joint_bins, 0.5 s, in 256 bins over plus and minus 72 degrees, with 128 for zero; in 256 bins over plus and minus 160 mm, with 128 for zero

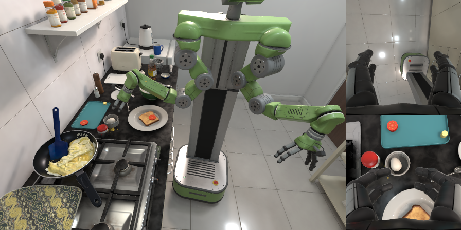R joints 80 -41 66 96 144 111 -121, 152 -593 123, 9 -51 -86, -99 -10 -5, 47, tips 19 -32 133, 18 31 133, -18 31 133, -18 -31 133. L joints 41 -39 91 69 122 164 168, 378 371 151, 19 -16 -97, 7 -98 18, 126, tips 18 74 147, 18 -74 147, -18 -74 147, -18 74 147. Torso joints 666. Base. Camera 992 -84 848, -75 -14 -65, -20 98 2

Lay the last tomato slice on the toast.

125 176 126 82 126 132 127 96 128 128 126 128 128 126 128 128 127 128 128 126 128 128 128 128 128 128 128 255 128 128 128 128 128 128 128 128 128 128 128 128 128 128 128 128
